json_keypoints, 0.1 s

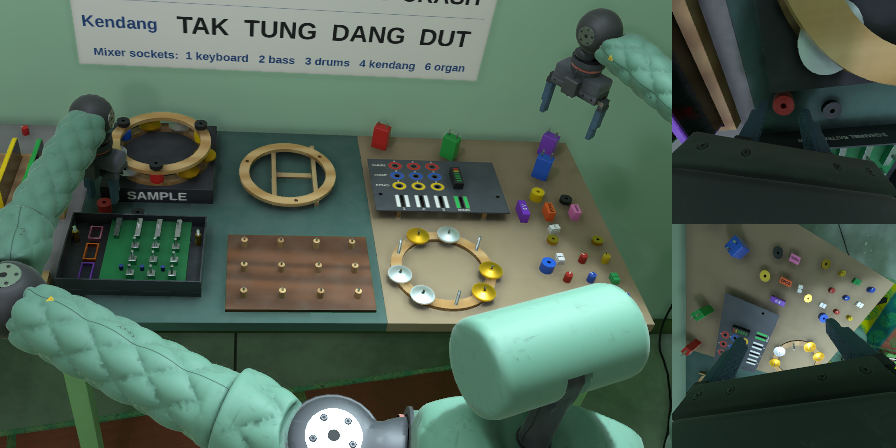R 922 -172 281, 0 0 -100, -68 -73 0, 110. L 749 801 37, 0 0 -100, -16 -99 0, 44. Base. Camera -487 271 1166, 74 1 -67, 10 -99 10
{"right": {"points": [921.7, -171.7, 401.3, 966.3, -124.3, 281.3, 877.7, -219.3, 281.2]}, "left": {"points": [748.8, 801.1, 157.1, 744.0, 768.9, 37.2, 754.1, 832.4, 36.9]}, "base": [0.0, 0.0, 0.000]}

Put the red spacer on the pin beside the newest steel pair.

{"right": {"points": [921.8, -171.5, 401.2, 966.5, -124.1, 281.2, 877.8, -219.2, 281.1]}, "left": {"points": [749.4, 803.1, 141.2, 744.6, 770.9, 21.4, 754.7, 834.3, 21.1]}}
